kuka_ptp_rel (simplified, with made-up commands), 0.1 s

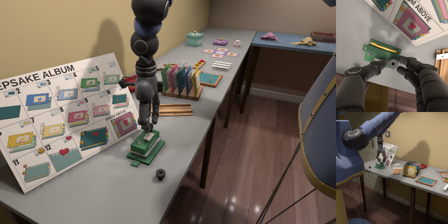R joints 120 8 -128 118 -48 12 -92, 607 49 95, 0 -1 -100, 28 -96 1, 27, tips 0 -26 176, 15 24 178, -15 24 178. Torso joints 661. Base. Camera 303 552 509, 36 -77 -54, -90 -43 1

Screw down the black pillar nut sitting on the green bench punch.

PTP_REL {A1 0.61, A2 -0.47, A3 -0.73, A4 0.00, A5 0.99, A6 0.49, A7 -10.58}
GRIP(27.4)
